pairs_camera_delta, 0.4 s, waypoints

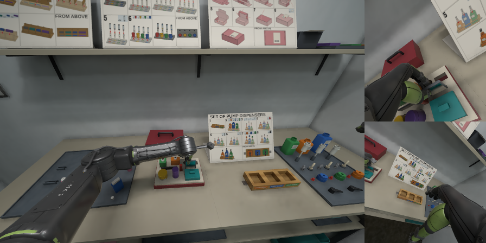R 383 42 208, 0 87 50, 17 -49 85, 96, tips 15 -12 123, 21 106 124, 4 106 125, -13 107 122, -28 104 102. L 32 213 657, 5 87 49, 11 49 -87, 2, tips 15 -38 124, 23 -55 126, 6 -56 125, -10 -43 56, -22 -42 51. Base. Head 10 30. Camera 606, 0 -86 -51

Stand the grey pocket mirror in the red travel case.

R: position x=+0 y=+0 z=+0 rotation rx=+0.0 ry=+0.0 rz=-0.1 thumb thumb_x=+0 thumb_y=+0 thumb_z=+0 index index_x=+0 index_y=+0 index_z=+0 ring ring_x=+0 ring_y=+0 ring_z=+0 | L: position x=+0 y=+13 z=+8 grip=-2 thumb thumb_x=+1 thumb_y=-4 thumb_z=-1 index index_x=-1 index_y=+3 index_z=+0 middle middle_x=+0 middle_y=+2 middle_z=-1 ring ring_x=+0 ring_y=+0 ring_z=+0 little little_x=+0 little_y=+0 little_z=+0 | base forward=+0 left=+0 turn_left=+0.0
